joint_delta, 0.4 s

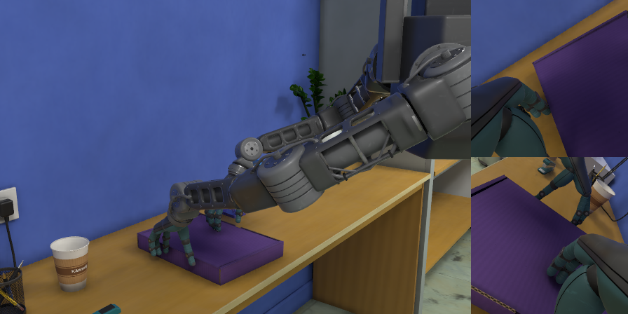R joints 6 61 -29 99 77 -44 -34, 463 -338 809, -2 -2 -100, 69 73 -3, 67, tips 15 8 124, 21 91 126, 4 89 125, -12 86 121. L joints 57 -3 -84 47 59 -36 16, 586 -144 791, -9 -10 -99, -76 65 1, 96, tips 15 12 123, 21 -99 126, 4 -106 126, -13 -107 121. Torso joints 400. Base. Camera 368 1159 1374, 5 -97 -24, -100 -5 -1

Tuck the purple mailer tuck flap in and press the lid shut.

R497511504512502497508496t500500500i500495500m500497500r500500500 L505509502515500492503499t500500500i500493498m500500500r500500500 B500500500
